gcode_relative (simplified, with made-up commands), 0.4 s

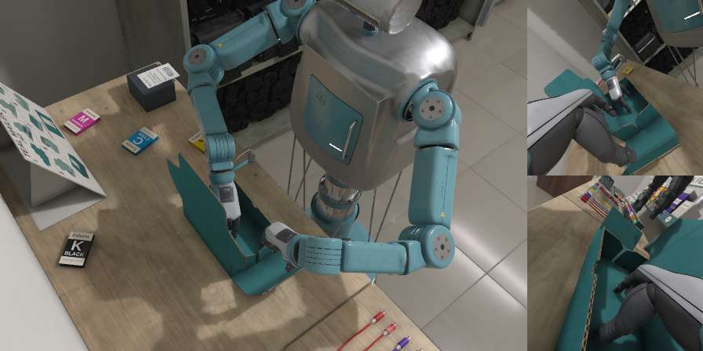R 472 24 17, 1 0 -100, 45 89 1, 52, tips 15 -1 125, 15 88 128, 6 45 63. L 484 220 153, 1 -14 -99, -5 99 -14, 47, tips 15 -4 124, 15 -90 125, 7 -43 74. Base. Camera 919 648 1169, -42 -48 -77, -79 61 5

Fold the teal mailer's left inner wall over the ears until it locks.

T1 G91 G1 X0.0 Y0.0 Z0.0 A0.0 B0.0 C0.0 S37.5
T2 G91 G1 X-1.3 Y57.3 Z-17.8 A-15.0 B-1.2 C2.0 S38.0
T2 M100 (thumb) 0.0 -3.6 0.1
T2 M100 (index) 0.0 2.9 0.2
T2 M100 (middle) 0.0 0.4 1.1
